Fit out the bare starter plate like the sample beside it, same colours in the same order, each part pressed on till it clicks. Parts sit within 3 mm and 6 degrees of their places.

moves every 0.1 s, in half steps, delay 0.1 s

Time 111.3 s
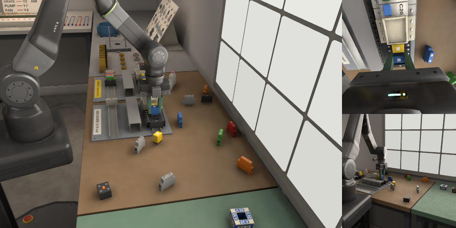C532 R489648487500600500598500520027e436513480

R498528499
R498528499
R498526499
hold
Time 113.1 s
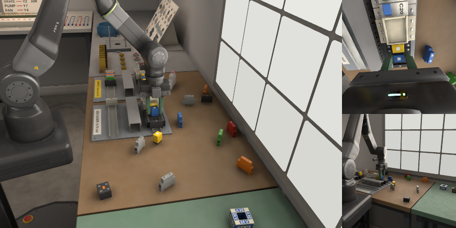C532 R489648487500600500598500520035e436514480

R496476498
R497454496501498498500
R499432493500496500500
R502440474500482500500
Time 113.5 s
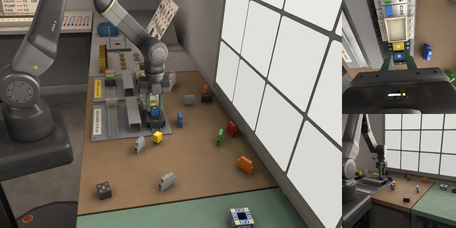C532 R489643487500600500598500520035e432511478

R506474443500460500500
R508508421500446500500
R510528418500440500500
R509536419500440500505
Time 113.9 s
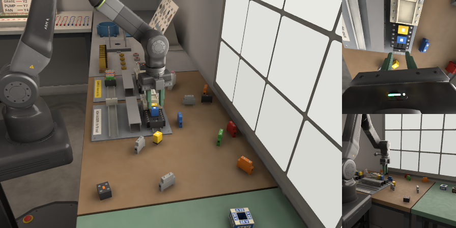C532 R490636476500600500589500545035e429508472

R508540421500444500500
R506536434498454499500
R503526454498466499500
R502516474498480499500
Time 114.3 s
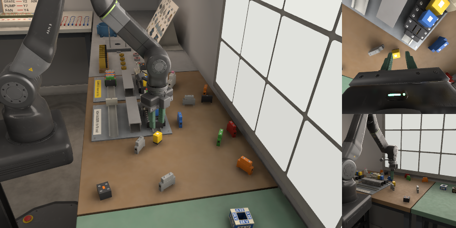C532 R492645459500600501563499578040e438512465

R501506489498492499500
R498500499
R497498501500500500500
R497498501
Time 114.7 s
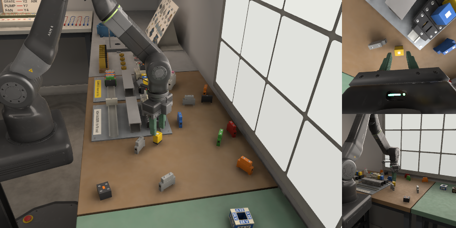C532 R493647455500600500555500583040e440513464

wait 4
R497498501
hold
hold
R499518502
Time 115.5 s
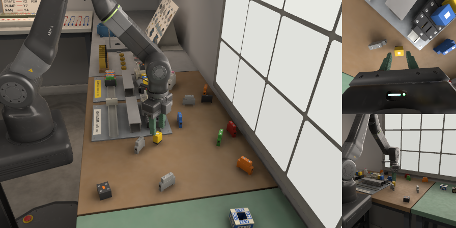C532 R493647456500600500556500583040e440513464

R499536502
R497538501
R498530499
R498520499
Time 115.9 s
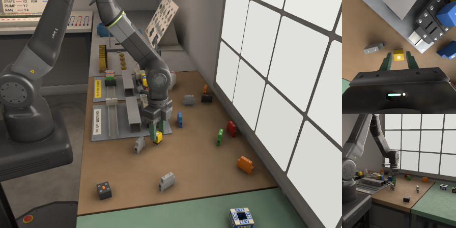C532 R493654456500600500556500583040e444516465

R498512499
hold
R497500501
R497498501500500500460
